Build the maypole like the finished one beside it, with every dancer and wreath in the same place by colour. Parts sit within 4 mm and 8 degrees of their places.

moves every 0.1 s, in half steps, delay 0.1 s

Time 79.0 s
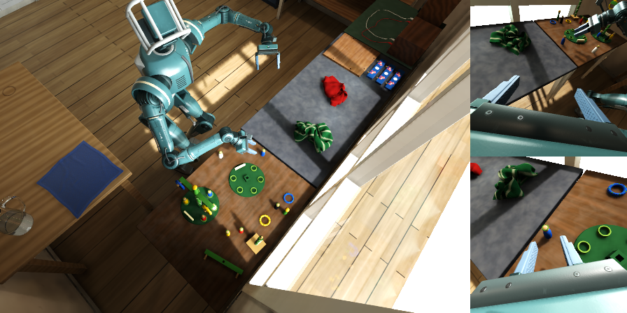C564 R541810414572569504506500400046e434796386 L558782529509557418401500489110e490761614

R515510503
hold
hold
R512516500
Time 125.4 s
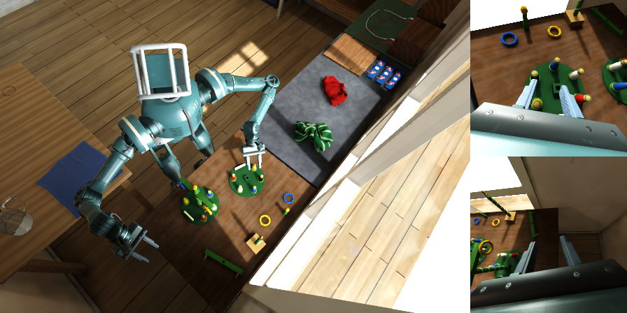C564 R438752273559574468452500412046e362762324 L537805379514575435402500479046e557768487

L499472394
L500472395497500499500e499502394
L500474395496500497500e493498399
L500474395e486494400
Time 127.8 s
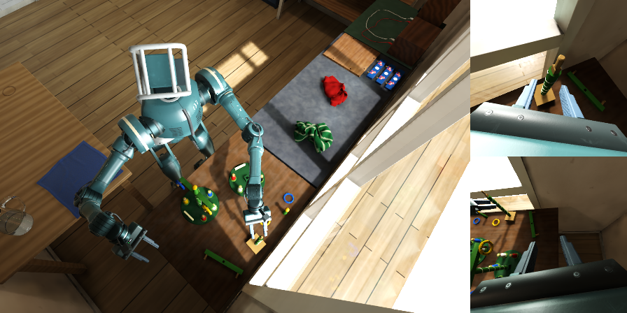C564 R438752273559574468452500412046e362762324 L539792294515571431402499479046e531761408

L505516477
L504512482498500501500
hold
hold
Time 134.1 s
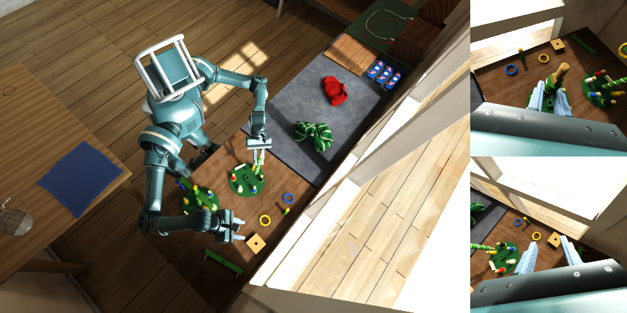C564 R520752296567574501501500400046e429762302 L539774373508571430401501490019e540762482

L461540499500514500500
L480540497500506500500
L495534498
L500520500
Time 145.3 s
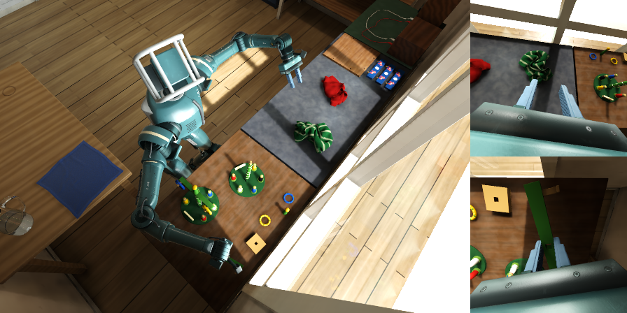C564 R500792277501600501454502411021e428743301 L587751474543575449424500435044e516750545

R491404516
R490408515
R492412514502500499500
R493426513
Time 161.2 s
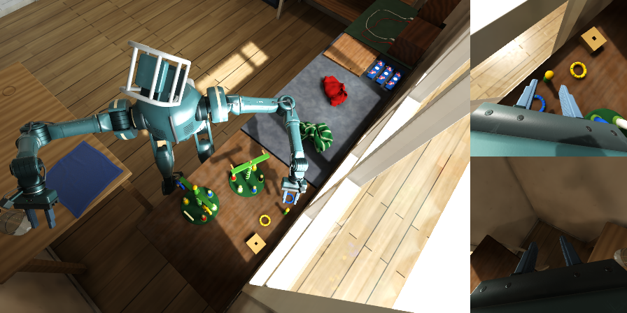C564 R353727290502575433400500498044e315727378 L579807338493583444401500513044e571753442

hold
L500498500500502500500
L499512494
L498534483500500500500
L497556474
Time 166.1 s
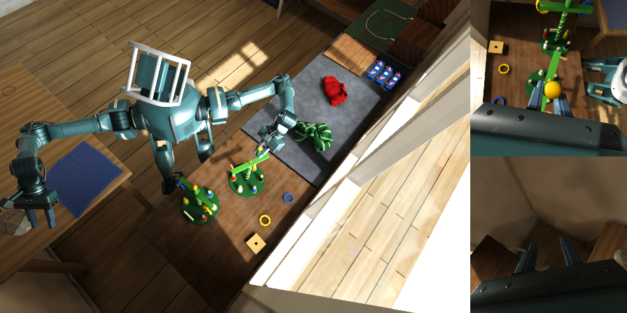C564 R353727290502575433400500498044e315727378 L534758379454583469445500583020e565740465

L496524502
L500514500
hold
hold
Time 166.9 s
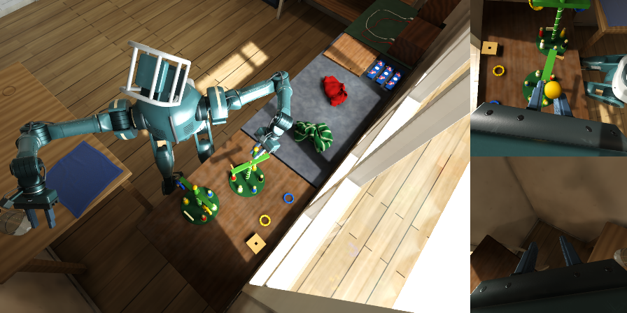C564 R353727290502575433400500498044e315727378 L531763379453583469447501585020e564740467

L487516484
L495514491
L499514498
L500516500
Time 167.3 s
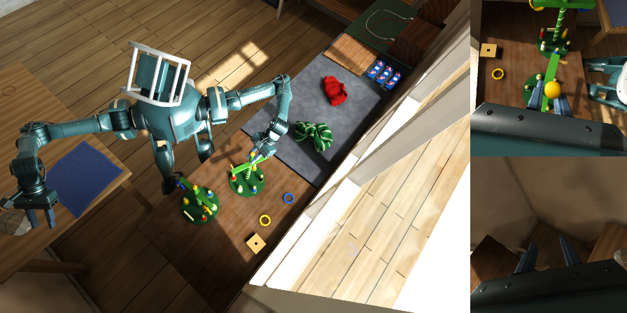C564 R353727290502575433400500498044e315727378 L528766375454583469447502584020e566741464

L500518500
L500520500
L500520500
L500518500
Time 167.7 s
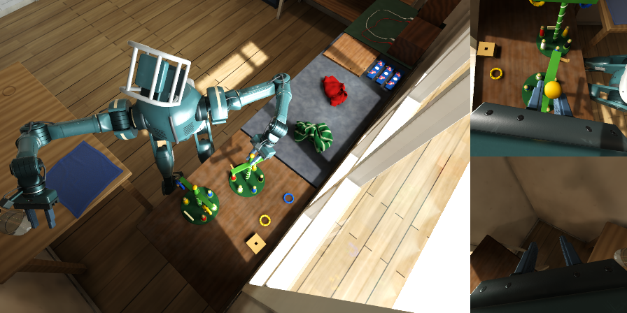C564 R353727290502575433400500498044e315727378 L528771375454583469447502585020e565740465

hold
hold
hold
L500502500500500500540
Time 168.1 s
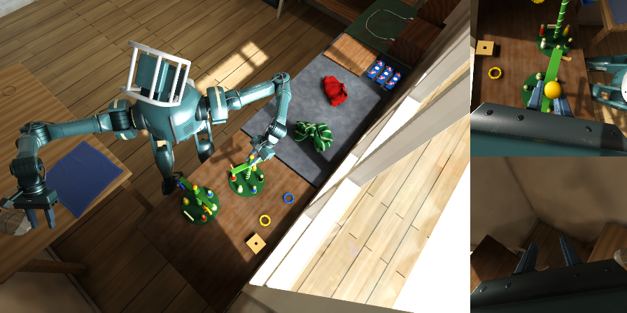C564 R353727290502575433400500498044e315727378 L528773375454583469447502584020e565740465

L500502500500500500540
L500502500500500500540
L500500500500500500540
L500500500500500500540
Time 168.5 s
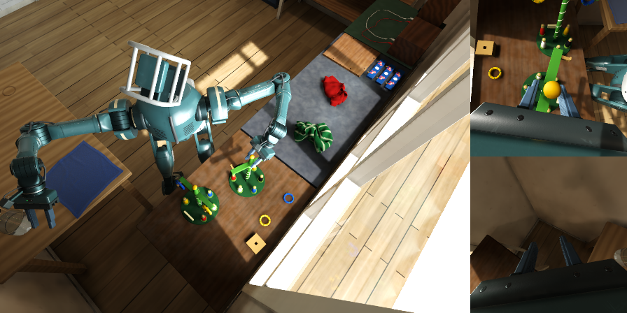C564 R353727290502575433400500498044e315727378 L528773375454583469447502584042e565740465

hold
hold
hold
hold
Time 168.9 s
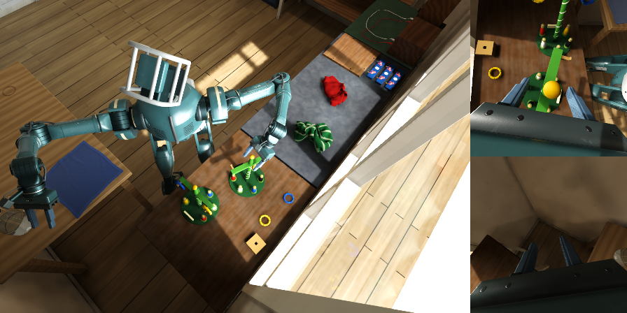C564 R353727290502575433400500498044e315727378 L528773375454583469447502584078e565740465

hold
L504492503
L512472509e498504505
L526450513e498504505
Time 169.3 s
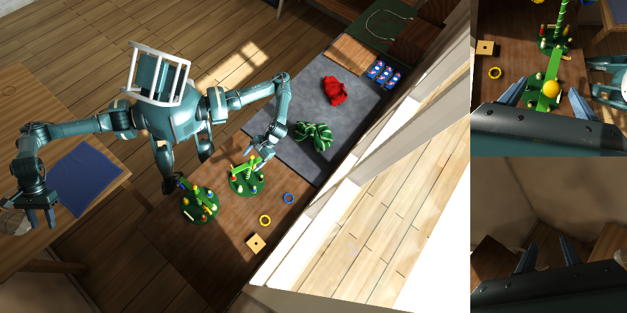C564 R353727290502575433400500498044e315727378 L528772375454583469447502585082e565740465

L542434511498498501500e501506497
L561434499497496504500
L578456476497494506500
L589482454495492507500
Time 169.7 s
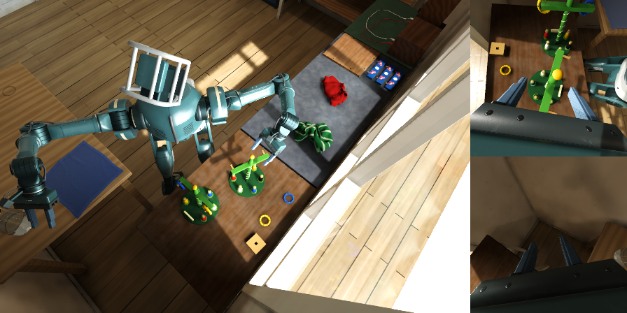C564 R353727291502575433400500498044e315727378 L539758376453582466445502583082e565741465

L586502441494490510500
L579522436494488510500
L563546431493488508500
L543566429493488508500
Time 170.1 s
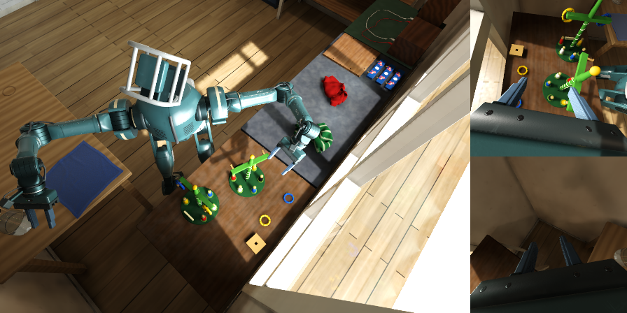C564 R353727290502575433400500498044e315727378 L555759365450577460439501580082e568744455

L522580431493486508500
L506590435491486509500
L495596441490486508500
L490596444490486508500
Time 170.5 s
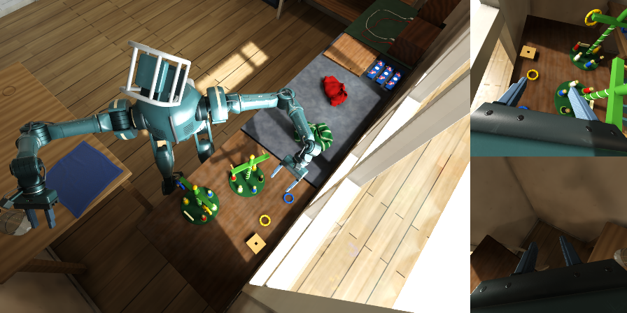C564 R353727290502575433400500498044e315727378 L561777349448570451431500573082e570747448

L485596444490488508500
L486592446490488508500
L487590448492488507500
L490584453494490506500
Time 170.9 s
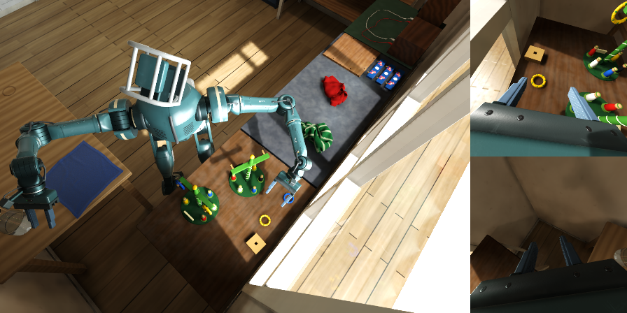C564 R353727290502575433400500498044e315727378 L558797337449563442425500566082e571752443

L491574459494492506500
L492562465494494506500
L494548472495494503500
L496534480
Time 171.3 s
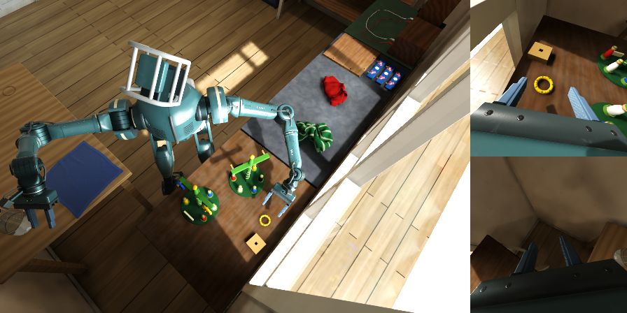C564 R353727290502575433400500498044e315727378 L556812328449558436422500562082e570760435

L500516491
L499504498
hold
hold
L492520489
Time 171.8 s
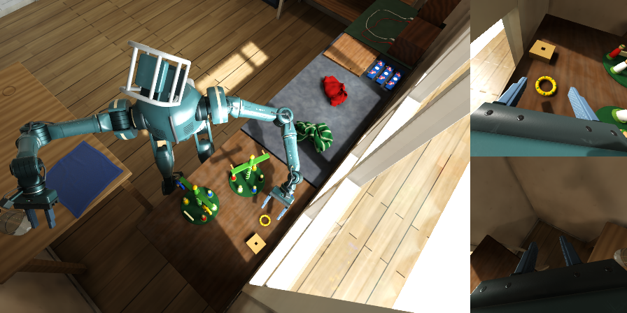C564 R353727290502575433400500498044e315727378 L556816326450557435421500561082e569763433

L482540476e494520472
L477550471499500503500e491524466
L479542475
L483536482
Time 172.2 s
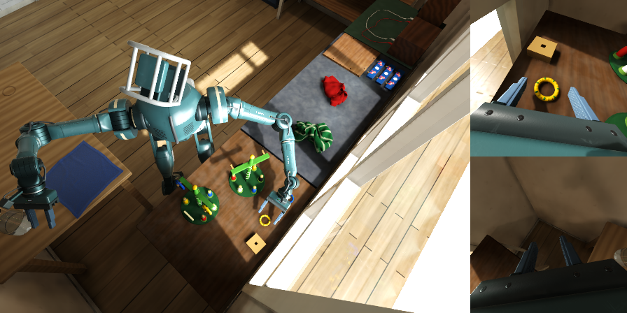C564 R353727290502575433400500498044e315727378 L552824321450557435421500561082e568767428

L489526488
L496512493
hold
hold
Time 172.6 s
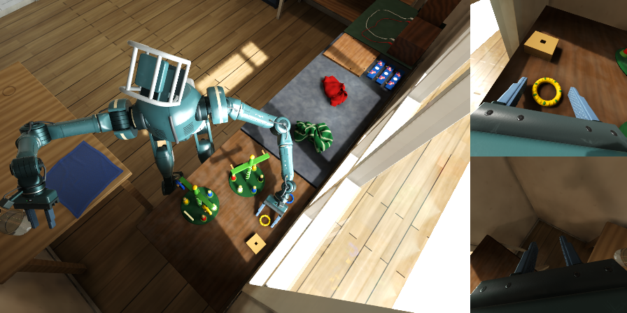C564 R353727290502575433400500498044e315727378 L550828319450557435421500561082e567770424

L500500500
L500500500500500500460
L500500500500500500460
L500500500500500500460
L500500500500500500460
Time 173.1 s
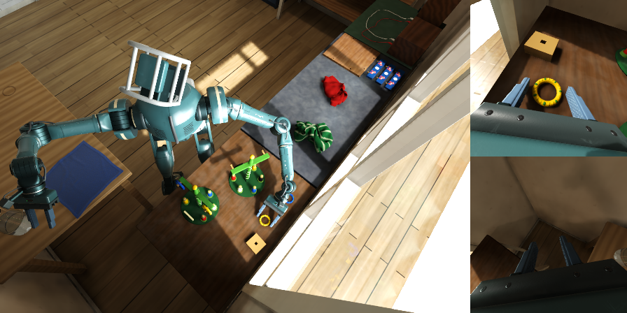C564 R353727290502575433400500498044e315727378 L550828319450557435421500561068e567770424

L500500500500500500460
L500500500500500500490
L500496500500500500490
L500480500500500500490
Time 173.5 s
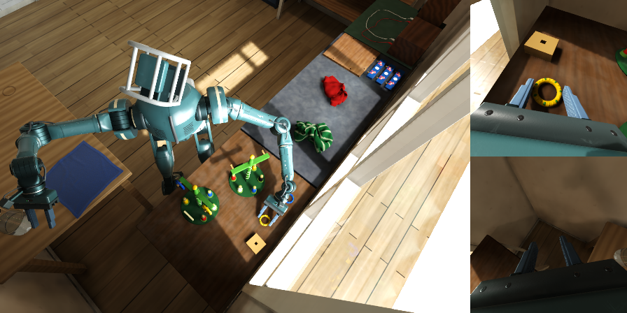C564 R353727290502575433400500498044e315727378 L550828319450557435421500561058e567770424

L500460500
L501438502
L499422503
L497410506
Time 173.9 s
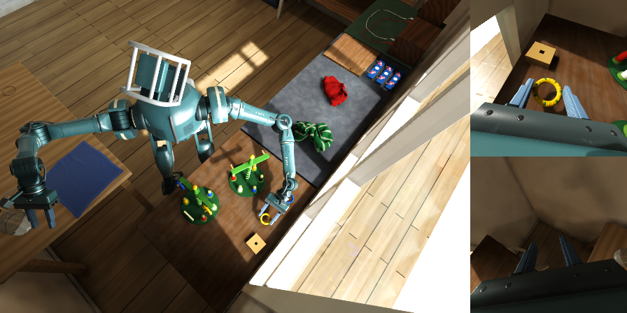C564 R353727290502575433400500498044e315727378 L551818319450557435421500561058e568767426

L492404511
L492402514
L491402516
L491402516
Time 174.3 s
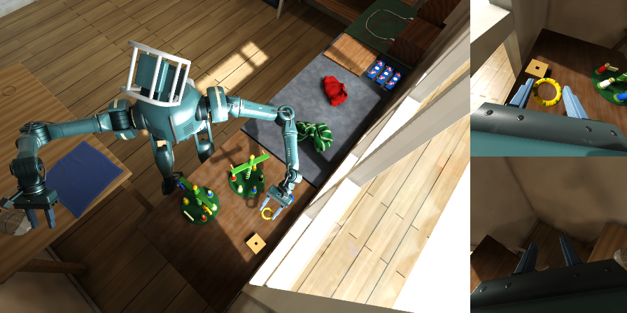C564 R353727290502575433400500498044e315727378 L549800321450557435421500561058e570759431

L491404516
L491404516
L491404516
L491406516
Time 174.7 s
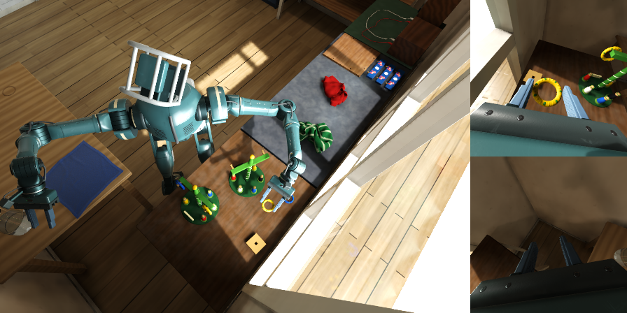C564 R353727290502575433400500498044e315727378 L547776326450557435421500561058e571753436

L492414514499500503500
L492424511
L491436509
L493448508
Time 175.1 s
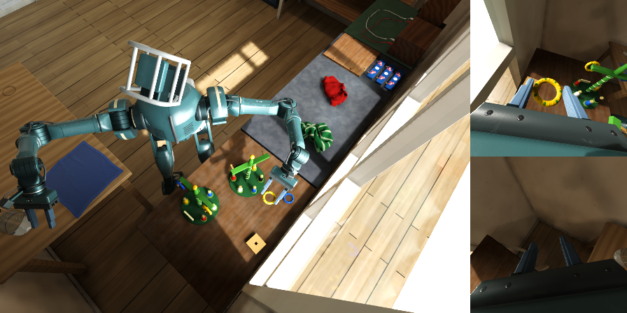C564 R353727290502575433400500498044e315727378 L545758329449556435421499561058e571750436

L497460506
L499478503
hold
L500500500
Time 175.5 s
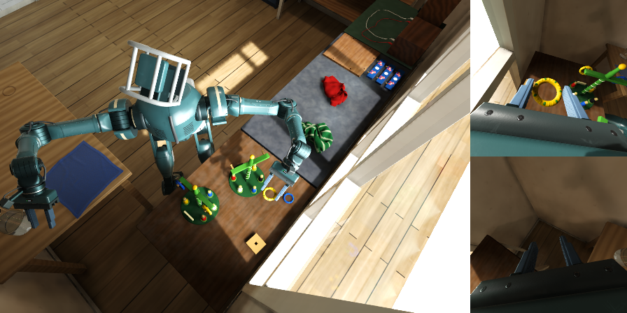C564 R353727290502575433400500498044e315727378 L545751330449556435421500561058e571749435

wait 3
B499499504
B497498514
B495495528
B493492541
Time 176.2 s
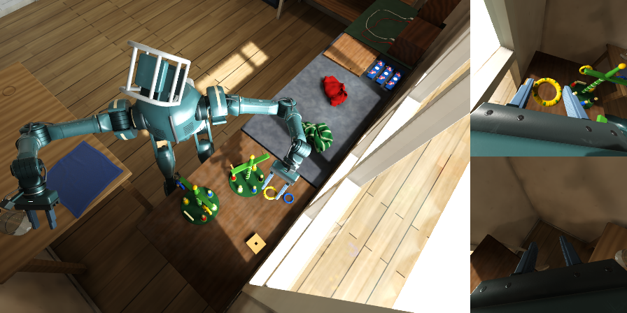C564 R355727289503575433400500496044e315727376 L546751332450556434420499560058e570749438

B491490554
B490488563
B489487569
B488486573
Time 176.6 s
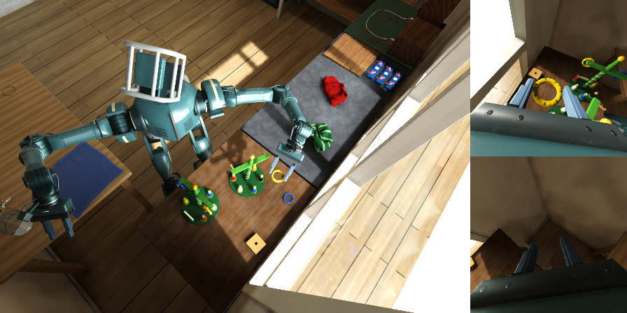C564 R374727282513575435402500481044e321727361 L556751353461556427412500547058e564749461

B488487571
B488487569
B489488563
B491490553
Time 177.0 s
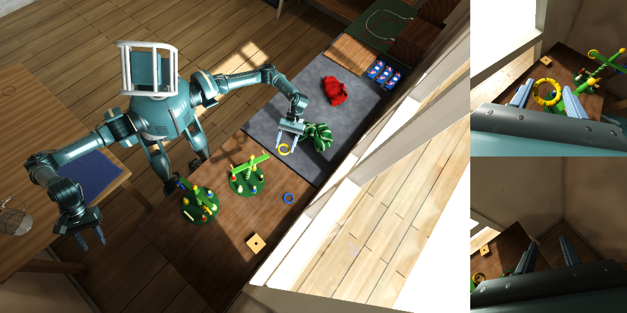C564 R402727276527575439408500460044e333727342 L564751385478556420404499526058e548749492

B493493542
B495495529
B498498513
hold
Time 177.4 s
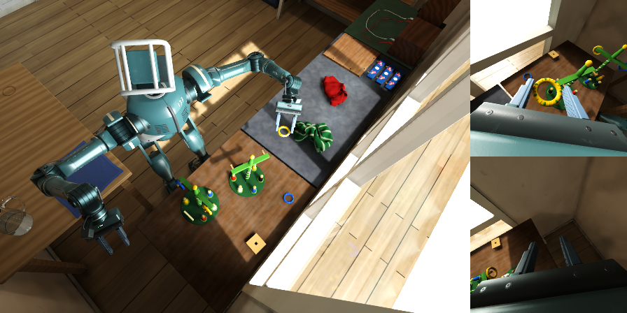C564 R418727275534575443414500449044e342727332 L565751404488556418401500514058e536749509

hold
hold
hold
hold
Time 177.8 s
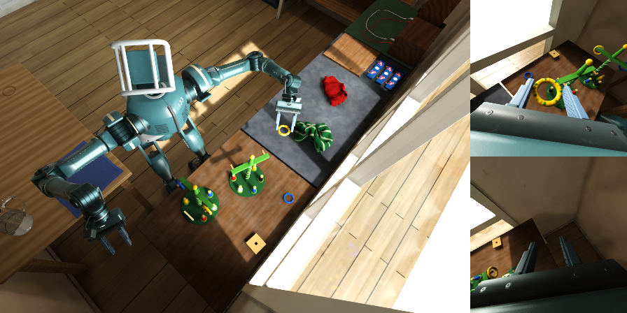C564 R420727275535575443415500448044e343727331 L565751405489556418401499513058e535749509

L483498493500508487500
L465494485501516472500
L447492479502522458500
L438492475502528449500
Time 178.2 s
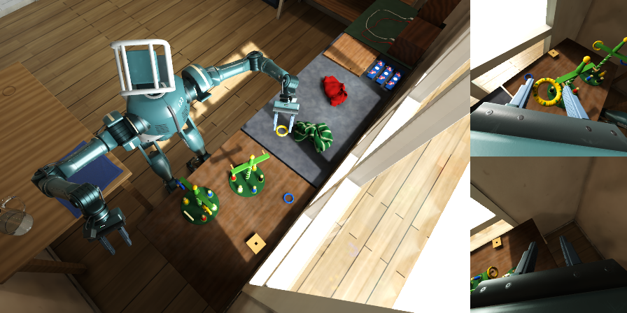C564 R420727275535575443415500448044e343727331 L562750404490558419402510519058e535749510

L435494474502532446500
L437494473504534445500
L441500475507534446500
L442504477507536446500
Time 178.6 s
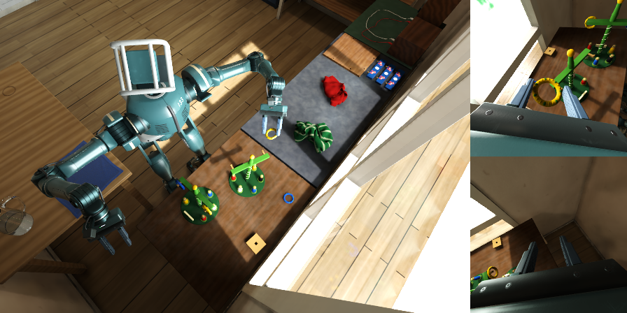C564 R420727275535575443415500448044e343727331 L548749398496562422420545540058e537749507

L445510478506536449500
L446514477509536450500
L447520479511538449500
L448522480512538450500
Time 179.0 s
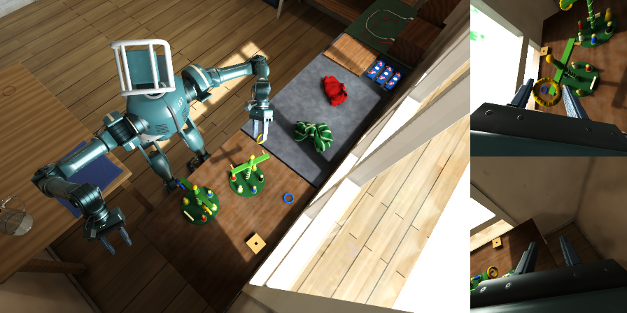C564 R420727275535575443415500448044e343727331 L536751394502567426458568560058e540749501

L451528481512540450500
L451532481512542450500e512496464
L453536480513542452500
L454538482513540454500
